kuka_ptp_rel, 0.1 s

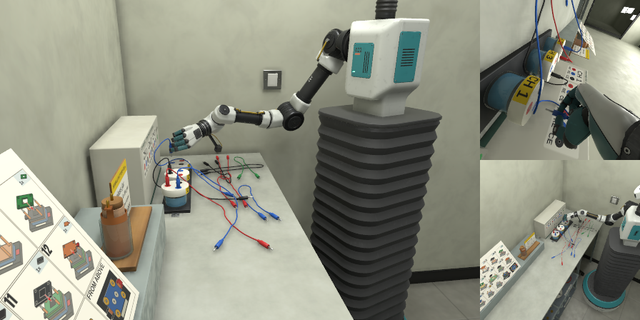R joints 17 24 84 65 -32 -117, 639 -351 130, 89 -31 -33, 35 93 7, 1, tips 17 34 107, 19 54 109, 6 46 62, -10 43 55, -22 42 50. Torso joints 452. Base. Camera 953 867 512, -42 -85 -33, -89 45 0

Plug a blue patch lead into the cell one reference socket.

PTP_REL {A1 -0.06, A2 -0.01, A3 0.09, A4 -0.27, A5 -0.02, A6 0.29}
GRIP(0.0)
